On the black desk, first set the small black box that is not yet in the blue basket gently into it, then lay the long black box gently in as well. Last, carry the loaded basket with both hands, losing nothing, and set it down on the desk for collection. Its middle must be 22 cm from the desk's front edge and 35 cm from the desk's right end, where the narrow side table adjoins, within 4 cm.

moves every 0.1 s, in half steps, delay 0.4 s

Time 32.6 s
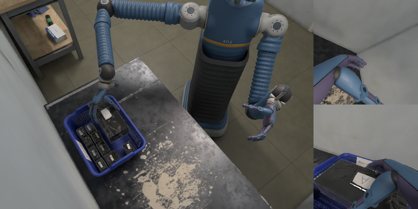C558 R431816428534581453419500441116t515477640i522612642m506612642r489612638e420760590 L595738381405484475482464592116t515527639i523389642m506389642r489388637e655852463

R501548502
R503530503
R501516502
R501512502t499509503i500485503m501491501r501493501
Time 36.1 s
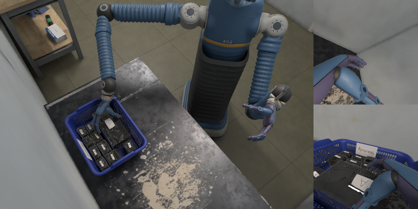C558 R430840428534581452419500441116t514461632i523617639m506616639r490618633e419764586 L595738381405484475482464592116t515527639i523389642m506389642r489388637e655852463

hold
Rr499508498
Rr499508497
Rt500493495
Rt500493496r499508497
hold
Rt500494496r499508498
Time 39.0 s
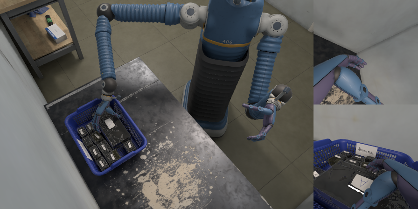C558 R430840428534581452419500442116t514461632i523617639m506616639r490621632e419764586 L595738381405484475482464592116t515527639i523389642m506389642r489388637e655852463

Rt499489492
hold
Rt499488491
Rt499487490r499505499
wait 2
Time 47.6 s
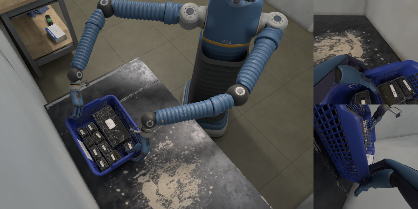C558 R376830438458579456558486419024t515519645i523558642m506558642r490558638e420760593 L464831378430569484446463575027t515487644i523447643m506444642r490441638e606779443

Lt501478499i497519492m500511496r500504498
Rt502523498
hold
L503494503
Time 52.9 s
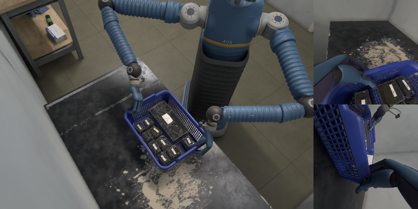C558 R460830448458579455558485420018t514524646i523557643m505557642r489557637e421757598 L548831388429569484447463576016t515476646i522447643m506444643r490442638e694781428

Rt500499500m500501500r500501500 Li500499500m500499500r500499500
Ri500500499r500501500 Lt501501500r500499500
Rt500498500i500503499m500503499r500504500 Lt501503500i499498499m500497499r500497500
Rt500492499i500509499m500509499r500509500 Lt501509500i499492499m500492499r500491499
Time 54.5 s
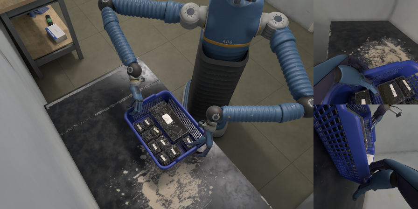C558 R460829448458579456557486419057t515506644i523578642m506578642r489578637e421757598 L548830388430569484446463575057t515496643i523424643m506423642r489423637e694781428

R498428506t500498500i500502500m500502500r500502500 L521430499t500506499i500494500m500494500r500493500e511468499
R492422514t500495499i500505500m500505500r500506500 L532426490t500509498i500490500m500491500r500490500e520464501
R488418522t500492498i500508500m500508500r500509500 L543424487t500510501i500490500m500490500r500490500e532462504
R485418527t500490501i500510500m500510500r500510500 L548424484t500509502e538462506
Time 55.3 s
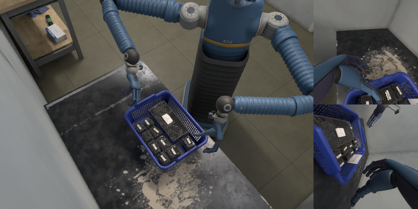C558 R457800452457579456557486419083t515493642i523590642m506590642r489591637e423753608 L558802386429569484446463575088t515510644i523407643m506407642r489406637e704766428

hold
R502496501
hold
hold
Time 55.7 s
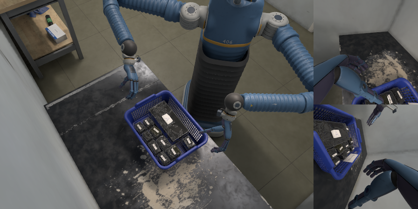C558 R455792455458579456557486419091t515488644i523594642m506594642r489594637e425752612 L563794384430569484446463575091t515512644i523406643m506406642r489405637e708762429

hold
L504498501
L504500499
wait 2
L501496502
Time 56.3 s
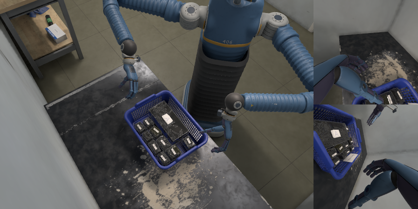C558 R455792455457579456557486419091t515488644i523594642m506594642r489594637e425752612 L563794384430569484446463575091t515512644i523406643m506406642r489405637e708762429

hold
hold
hold
hold
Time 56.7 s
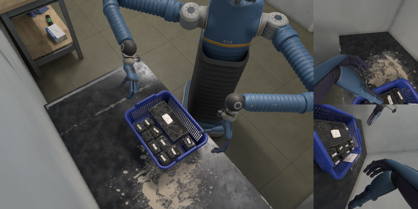C558 R455792455457579456557486419091t515488644i523594642m506594642r489594637e425752612 L563795383430569484446463575091t515512644i523406643m506406642r489405637e709762429

hold
hold
hold
hold
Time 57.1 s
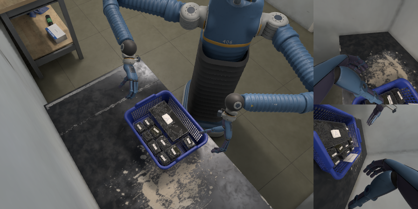C558 R455792455457579456557486419091t515488644i523594642m506594642r489594637e425752612 L563795383430569484446463575091t515512644i523406643m506406642r489405637e709762429

hold
hold
hold
hold
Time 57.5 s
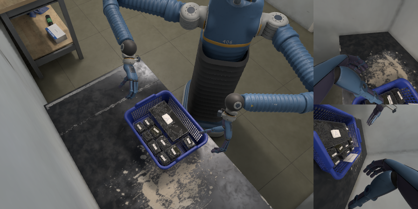C558 R455792455457579456557486419091t515488644i523594642m506594642r489594637e425752612 L563795383430569484446463575091t515512644i523406643m506406642r489405637e709762429

done
